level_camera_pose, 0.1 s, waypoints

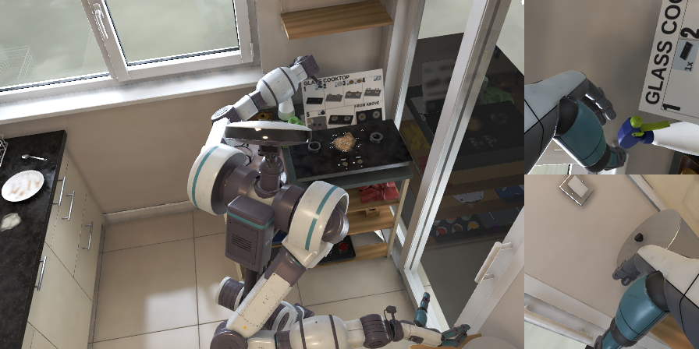R 477 1410 628, 72 17 68, 67 12 -74, 119, tips 21 -14 152, 30 130 154, 6 130 155. L 39 1365 1880, -59 75 31, -34 12 -93, 50, tips 21 -23 153, 30 -93 155, 6 -94 155. Base. Camera 1660, -6 74 67, 100 8 0
R619852407572517568567512426119t500500500i500500500m500500500 L510841720441575531466512407050t500500500i500500500m500500500 B500500500

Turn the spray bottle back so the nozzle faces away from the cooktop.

R619852407571518568567512427119 L509844726430565531460500408050
